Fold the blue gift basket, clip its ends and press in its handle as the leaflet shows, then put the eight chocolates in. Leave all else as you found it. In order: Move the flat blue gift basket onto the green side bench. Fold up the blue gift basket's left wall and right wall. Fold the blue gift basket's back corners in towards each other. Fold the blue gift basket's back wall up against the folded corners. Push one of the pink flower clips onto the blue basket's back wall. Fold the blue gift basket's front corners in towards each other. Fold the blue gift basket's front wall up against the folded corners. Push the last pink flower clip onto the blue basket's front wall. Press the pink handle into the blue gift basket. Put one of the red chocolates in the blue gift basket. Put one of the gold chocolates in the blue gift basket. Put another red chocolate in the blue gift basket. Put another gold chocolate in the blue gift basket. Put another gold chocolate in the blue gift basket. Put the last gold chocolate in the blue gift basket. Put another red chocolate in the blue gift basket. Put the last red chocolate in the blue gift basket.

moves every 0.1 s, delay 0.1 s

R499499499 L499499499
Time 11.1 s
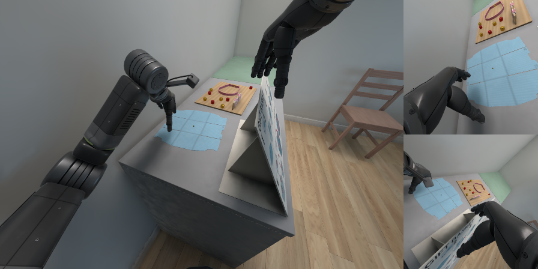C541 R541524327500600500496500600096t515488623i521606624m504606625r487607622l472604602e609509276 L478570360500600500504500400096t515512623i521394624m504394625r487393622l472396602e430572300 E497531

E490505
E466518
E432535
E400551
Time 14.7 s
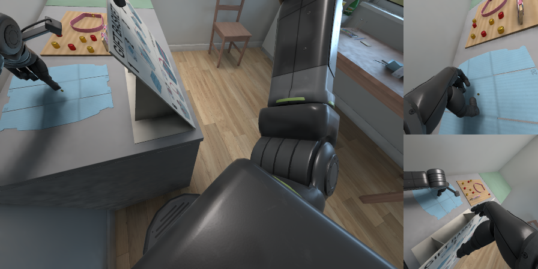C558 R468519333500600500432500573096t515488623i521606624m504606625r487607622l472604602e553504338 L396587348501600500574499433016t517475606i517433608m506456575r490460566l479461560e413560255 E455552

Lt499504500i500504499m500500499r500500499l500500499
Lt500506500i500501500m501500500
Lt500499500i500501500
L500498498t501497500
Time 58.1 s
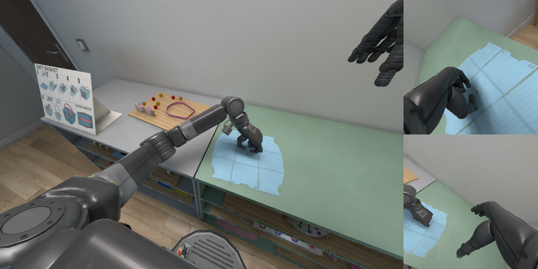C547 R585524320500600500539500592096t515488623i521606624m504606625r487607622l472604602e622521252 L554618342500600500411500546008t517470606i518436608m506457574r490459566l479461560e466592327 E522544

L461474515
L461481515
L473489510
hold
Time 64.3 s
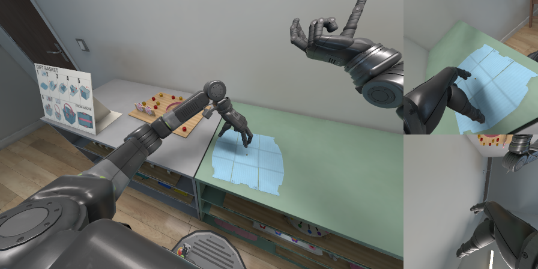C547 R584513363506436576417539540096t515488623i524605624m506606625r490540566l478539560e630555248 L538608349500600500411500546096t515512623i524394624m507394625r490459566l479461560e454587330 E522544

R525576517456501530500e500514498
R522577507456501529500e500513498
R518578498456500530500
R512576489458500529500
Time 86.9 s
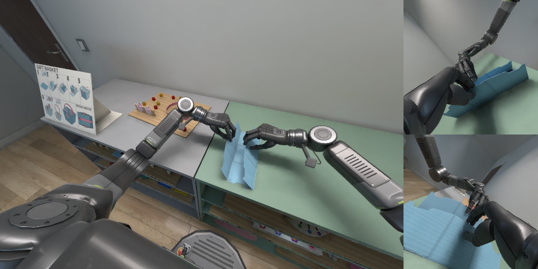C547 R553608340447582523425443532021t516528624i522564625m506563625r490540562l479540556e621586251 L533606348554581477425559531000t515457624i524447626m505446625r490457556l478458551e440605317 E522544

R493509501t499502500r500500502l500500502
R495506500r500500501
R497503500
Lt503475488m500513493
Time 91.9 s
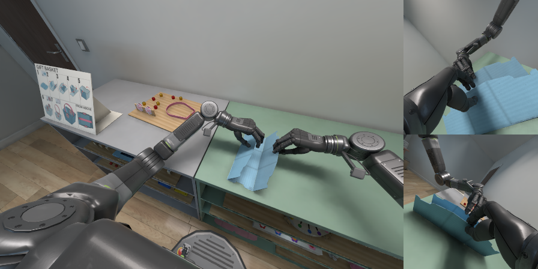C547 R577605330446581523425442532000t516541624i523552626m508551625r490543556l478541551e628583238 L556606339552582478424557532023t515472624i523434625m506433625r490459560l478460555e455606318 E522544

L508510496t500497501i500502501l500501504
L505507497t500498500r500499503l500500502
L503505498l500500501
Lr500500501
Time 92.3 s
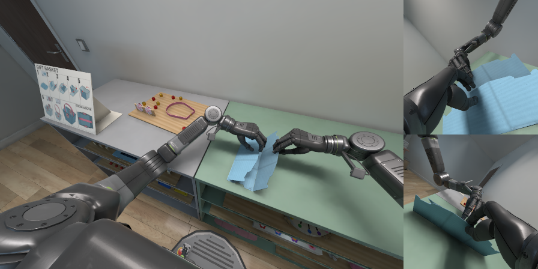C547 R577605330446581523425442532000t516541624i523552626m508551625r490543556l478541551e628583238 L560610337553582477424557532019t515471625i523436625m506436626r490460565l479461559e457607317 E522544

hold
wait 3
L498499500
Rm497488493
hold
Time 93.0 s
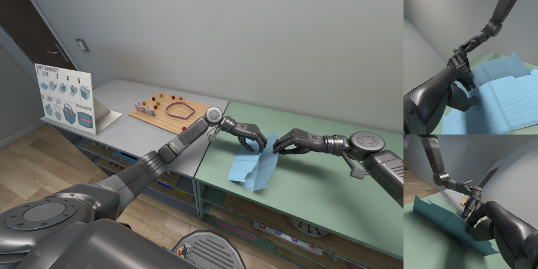C547 R577605330446581523425442532000t516541624i523552626m508551625r490543556l478541551e628583238 L560611337553582477424557532018t515470624i523437626m506437626r490460566l478461559e457607317 E522544

L498499499
hold
hold
L496494501
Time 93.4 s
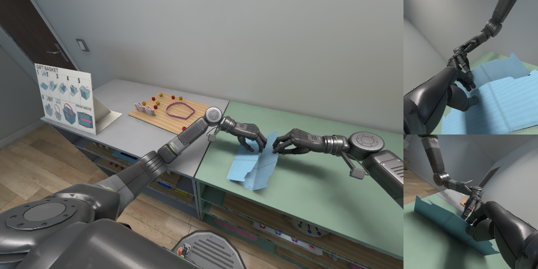C547 R577605330446581523425442532000t514541624i523552626m502550625r490543556l478541551e628583238 L560611337553582477424557532018t515470624i523437626m506437626r490460566l478461559e457607317 E522544

L492489503
L488486504
L487486504501500500500
L487486504502500504500
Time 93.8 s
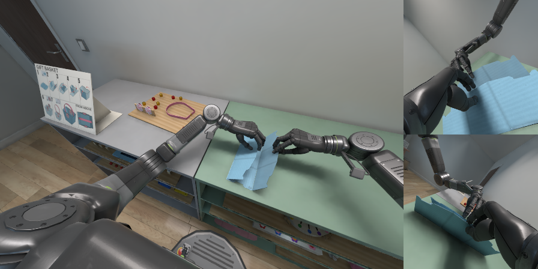C547 R577605330446581523425442532000t514541624i523552626m502550625r490543556l478541551e628583239 L558609338552582477424557532018t515470624i523437626m506437626r490460566l478461559e456606318 E522544

L488488504504500510500
Rt502526488i497485493 L488490504506500515500
L488491504507500518500t500498500i500504500m500503500
L488493504507500517500t500496500i500506500m500505500
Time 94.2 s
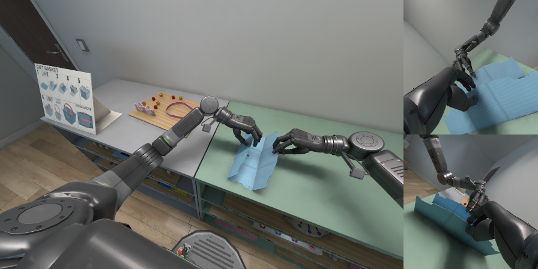C547 R577605330446581523425442532000t514541624i523552626m502550625r490543556l478541551e628583238 L553604340545587481420549534018t515470624i523437626m506437626r490460566l478461559e453601322 E522544

L488495504506500514500i500506500m500506500
R499498499 L486497505502500505500t499496500i500506499m500506499e492490506
L484498505499500497500t499496500i500506500m500506500
R496497501499500498500e502493503 L481500506497500492500t500496500i500506500m500505500
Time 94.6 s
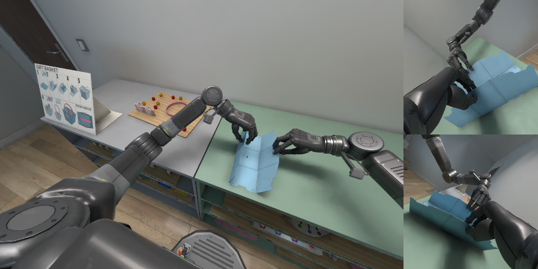C547 R577605330446581523425442532000t514540624i526549625m502550625r490543556l478541551e628583238 L547602342526596489412528537008t515466624i523444626m506443625r490460566l478461559e452593327 E522544

R493495502499500496500e502491505 L482500506496500491500t500496500m500505500
R492494502498500495500m503487492 L483502506496500491500t500496500
R492495502498500495500 L485502505497500492500t501495499i499504499m500502499
R492496502498500495500 L487502504498500493500t502485494i498509496m500506496r500500498l500500498
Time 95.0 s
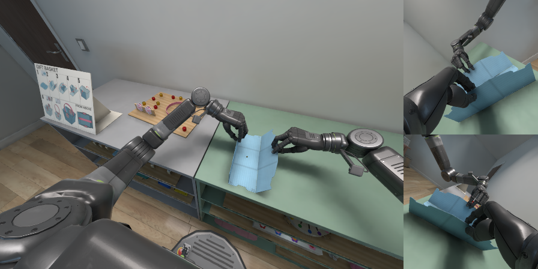C547 R575604331450584521423446533000t515540624i526550625m503550625r490543556l478541551e629580240 L541602345537592484415540535000t515463625i524448626m506448626r490460566l478461559e446597324 E522544

R493497502499500496500t500527487i493486493m499489494 L490502503498500494500t503476489i497514494m499511493r500500497l501500497
R495497501499500497500i493485493m499490495 L494501502498500496500t503474487i496514493m499512493
R497498500 L497500501t503474488i495514494m498512494r500500497l501499497
R498499500500500499500t502527488i497485493m501487493 Li495515493r500500497
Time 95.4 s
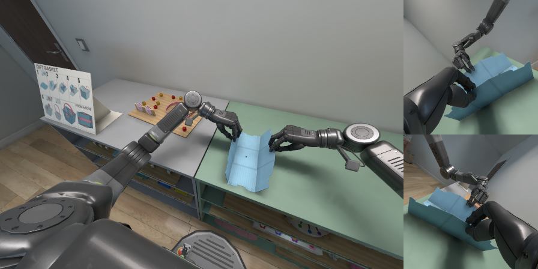C547 R573603332455587519420451534000t514540624i523551625m504551626r490543556l478541551e629578242 L537603347544588482419548534000t515460624i524450626m507449624r491460563l479461557e442600322 E522544

Rt504526488i500485493m498489494 Ll500500498
Lr500500497l500500498
Rt507527488i503486494m500487492
Li495513494r499499497l500499498
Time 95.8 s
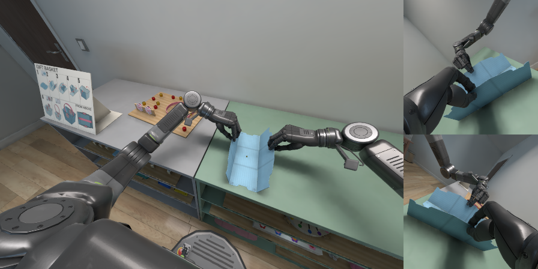C547 R572604332455588519419452534000t511540624i517550625m506551626r490543556l478541551e629577242 L537603347544588481419548534000t516461624i524450625m508450625r491460561l479460555e442600322 E522544

hold
hold
L500499498t502474488i497514494m497512493r500499499l500499498
hold
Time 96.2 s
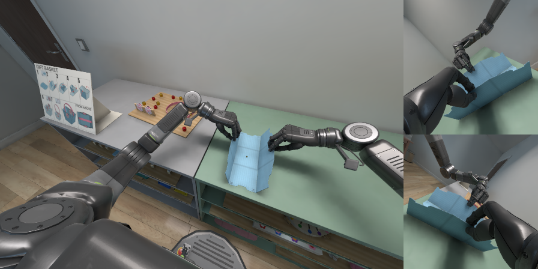C547 R573604332455588519419452534000t514540624i524550625m508551626r490543556l478541551e629577242 L537603347544588481419548534000t516461624i522450625m508450625r490459558l478459552e442600322 E522544

hold
Li502516492m502511493r500499499
hold
Ri495485493m497487492 Li501515493m503511494r500499499
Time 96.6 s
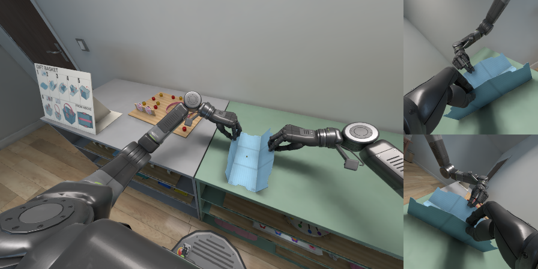C547 R573604332456588519420452534000t514540624i524550625m508551626r490543556l478541551e629577242 L537603346544588481419548534000t513460624i517450625m502450625r490459557l478458551e442600322 E522544

Lt500486495i497508497m502505497
Lt498500500i495500500m499500500r500501500
Lt498501500i497499500m499499500
Lt499501500i498499500m499499500
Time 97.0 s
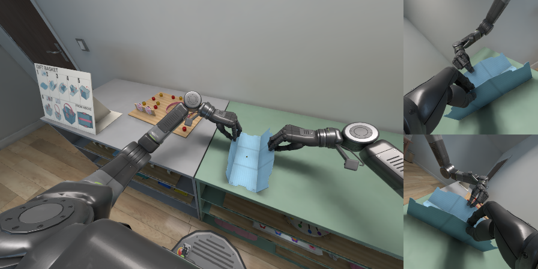C547 R573604332455588519419452534000t513540624i521551625m509551626r490543556l478541551e629577242 L537603346544588481419548534000t515461624i521449626m503449625r490458556l478458551e442600322 E522544

Lt499501500i498498500m500498500
Lt500502500i499497500m500497500r500500501l500500501
Rt505527487i499486493m496486491 Lt501509500i501488500m501490500r500502503l500500503
Lt501510500i503485501m501489500r500501506l500501503
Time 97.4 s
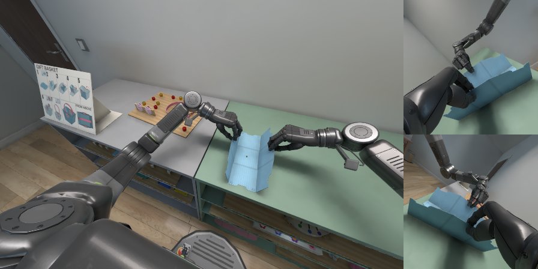C547 R573604332455588519419452534000t513540624i521551625m509551626r490543556l478541551e629577242 L537603346544588481419548534001t513463624i518447626m501447625r490459556l478458551e442600322 E522544

Lt501506500i503490500m503491500l501502505
Li503497499m503495500r500500503l500501503
Rt507527487m498484490 Li503501499r500500502l501502504
Li502500500m502499500r500500502
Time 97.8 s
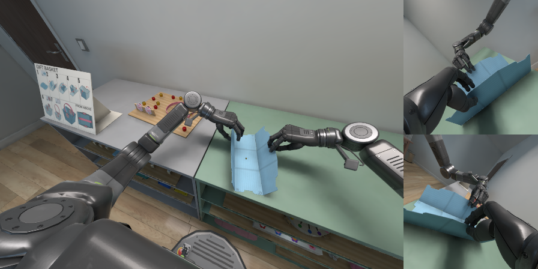C547 R572603332455587519419452534000t512540624i526548624m507552626r490543556l478541551e629578242 L537603346544588481419548534022t514472624i521434626m504436625r490460562l478460556e442600322 E522544

L496496501r500500502l501501503
L492489502r500500502l500500502
L487476504r500500502
Rt508528487i493488494 L484462505
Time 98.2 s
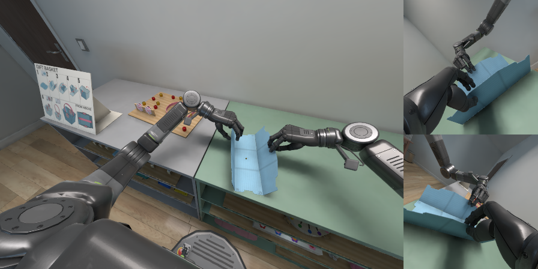C547 R572604332455587519419452534000t513540624i526548624m507552626r490543556l478541551e629578242 L536602347544588481419548534022t515472624i523434626m506435625r490460565l479461559e441599322 E522544

R497498498499502497500 L484458505503498508500
R494496497497506493500 L485465502509495524500
R491495495496510490500t509528487i493487494 L485476499512490535500
R490497494495513490500 L484484497511484537500
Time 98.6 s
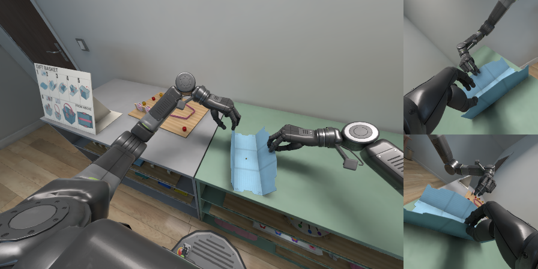C547 R572603332458589519419454536000t513540624i526548624m507552626r490543556l478541551e630576242 L531589349538591485415541534022t515472624i523434626m506435625r490460566l479461560e440589328 E522544

R488498493494517490500 L483490496507482528500
R486498493494520490500t510528487i497487493 L483493495503483515500
R484498493493523490500 L483497495500486504500
R482499493493525491500i499488494 L484499494500487500500
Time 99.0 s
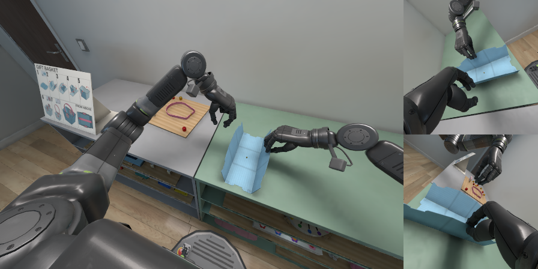C547 R568603329477596518424471559000t512540624i521549625m506552626r490543556l478541551e632568240 L522584349495600501401495514022t515472624i523434626m506435625r490460566l479461560e439575334 E522544

R482499493493528493500i503489496 L484500495500488499500
R482499493496531497500 L485501494500488500500
R482499493499533499500i500487494 L484502494500487500500
R481499494500534500500t508527487i497485493 L484502494500487500500
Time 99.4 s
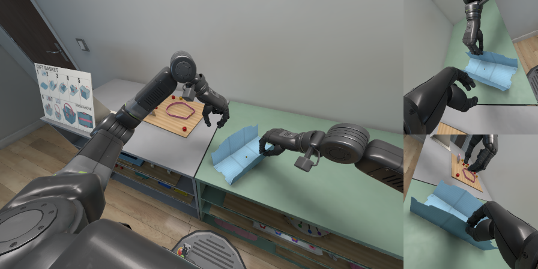C547 R562603327492599514449484585000t514541624i522551626m506551625r490543556l478541551e633561243 L516584347495600500400495496022t515472624i523434626m506435625r490460566l479461560e432576331 E522544

R480499495500534500500 L484502495500487500500
R480499498501533500500 L484504495500487500500
R481499500501531500500 L485505494500486500500
R483499501500528500500 L485506494500486500500
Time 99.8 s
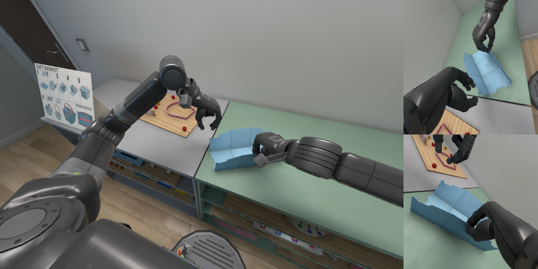C547 R554603325499599517492483598000t514540624i521551625m506551625r490543556l478541551e626566255 L510585345495600499403495478022t515472624i523434626m506435625r490460566l479461560e424577328 E522544

R485499500500524500500 L488506495500488500500
R488499501500520500500 L493504496500493500500
R490500501500517499500
R492501502500514499500
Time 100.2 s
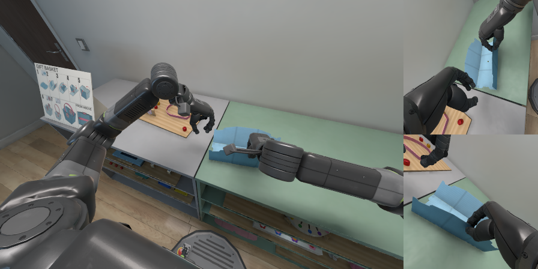C547 R548603326505598517526483595000t514540624i521551625m506551625r490543556l478541551e615569269 L505588344495600498407495462022t515472624i523434626m506435625r490460566l479461560e418577325 E522544

R494501501500510500500t505518493i500490496m499490495
R497501500t501504499i500498499m500498499
R499501499499502500500t500499500i499501500m500501500
Rt500499500i499502500m500501500
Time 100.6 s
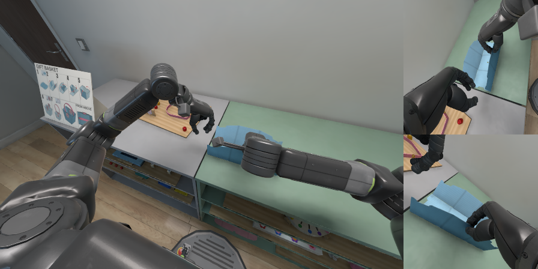C547 R546603327507598516540483590000t514540624i522551625m507552626r490543556l478541551e608571274 L505588344495600498408495462022t515472624i523434626m506435625r490460566l479461560e418577325 E522544

Rt501498500i499502500m500502500
Rt501498500i499502500
Rt501493500i500508500m500509499r500499502l500499501
Rt501489500i501512500m500512499r500497503l501498505
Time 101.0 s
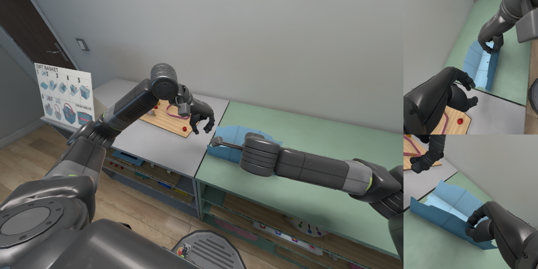C547 R546603327508599515540483590001t514537624i520554626m507554626r490543556l478541551e607571275 L505588344495600498408495462022t515472624i523434626m506435625r490460566l479461560e418577325 E522544

Rt501492500i502511500m500510500r500498506l500499504
Ri503506500r500499504l500499503
Rl500499504
Rr500500502l501499504
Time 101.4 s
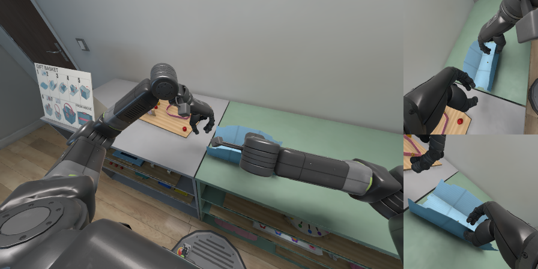C547 R546603327508599515540483590021t515528624i522565625m507565625r490540560l478540555e608571275 L505588343495600498407495462022t515472624i523434626m506435625r490460566l479461560e418577325 E522544

R501496498r500500502l501500504
R500489497r500500502l501500502
R500482497r500500502e500487503
R499478497r500500502e500478505
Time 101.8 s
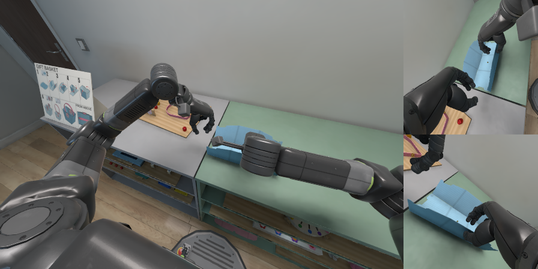C547 R546602326508599515540483590023t515528624i524566625m507565625r490541563l479539559e608570275 L505588343495600498407495462022t515472624i523434626m506435625r490460566l479461560e418577325 E522544

R501478502499500500500r500500502e502468505
R507478520495500499500e501461505
R512478540492500498500e495465507 L503499498501498499500
R513484552490500498500e488477510 L510501494502490496500
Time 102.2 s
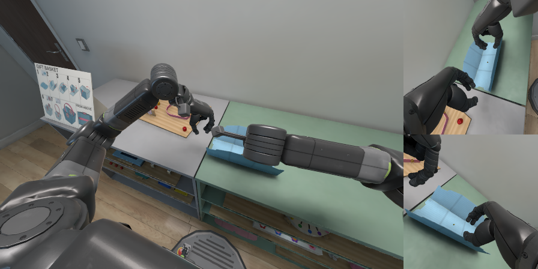C547 R546594329508599513540485591023t515528624i524566625m507565625r490540565l479539560e608559277 L505588344495600498408495462022t515472624i523434626m506435625r490460566l479461560e418577325 E522544

R508494555489499498500e479489515 L517505489504482493500
R501501555490499498500e469494520 L521505485505478491500
R491505553490499498500e457496524 L522505485507477491500
R477510546490500498500e445498526 L522505485507477492500
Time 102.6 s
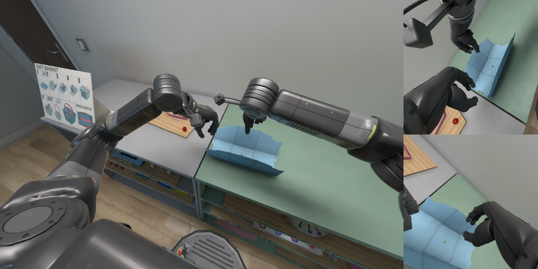C547 R550590350511599497539498592023t515528624i524566625m507565625r490540566l479539560e600552283 L511590340503600502417504444022t515472624i523434626m506435625r490460566l479461560e420581325 E522544

R469512534491500498500e443495522 L522505485508478493500
R477509517e463496513 L521505485508478493500
R492502505 L522504485509478494500
L524505484509478495500
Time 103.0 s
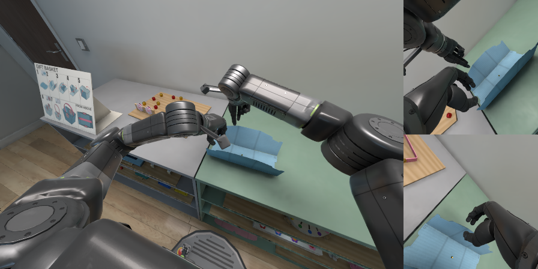C547 R541594364513598485539509592023t515528624i524566625m507565625r490540566l479539560e581550291 L520593335512598515440519423022t515472624i523434626m506435625r490460566l479461560e432587326 E522544

L522504486509480496500
L512502492506488497500
L503500497502495499500
hold
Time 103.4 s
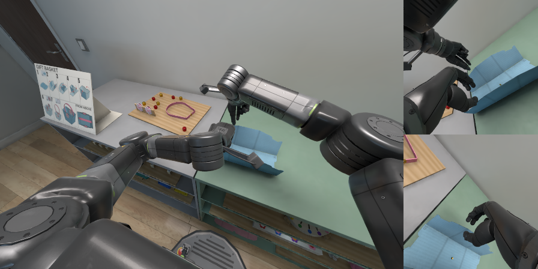C547 R541594365513598485539509592023t515528624i524566625m507565625r490540566l479539560e580550292 L526594331512595528462531413022t515472624i523434626m506435625r490460566l479461560e449592328 E522544

hold
hold
hold
hold
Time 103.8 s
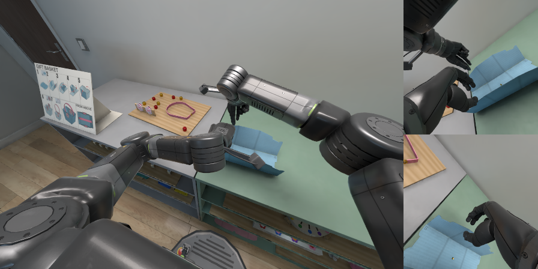C547 R541594365513598485539508592023t515528624i524566625m507565625r490540566l479539560e580550291 L527594331512595528463531412022t515472624i523434626m506435625r490460566l479461560e450592327 E522544

R502499499 L502498499
R502499499
hold
hold
